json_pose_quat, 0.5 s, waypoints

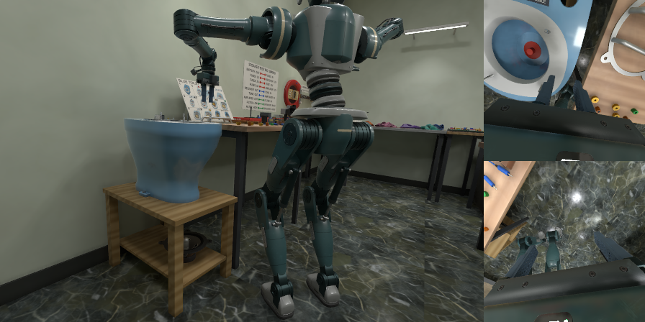R 348 -296 1025, 0 0 -100, 0 -100 0, 110. L 349 402 918, 0 1 -100, 56 -83 -1, 37. Base. Camera -878 643 846, 93 -33 -18, -33 -94 5
{"right": {"position": [0.348, -0.296, 1.025], "rotation": [0.000, 1.000, 0.000, 0.000], "gripper": 0.110}, "left": {"position": [0.349, 0.402, 0.918], "rotation": [0.004, -0.956, -0.293, 0.000], "gripper": 0.037}, "base": [0.000, 0.000, 0.000]}

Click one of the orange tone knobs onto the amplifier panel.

{"left": {"position": [0.327, 0.208, 0.910], "rotation": [0.001, -0.956, -0.293, 0.001]}}
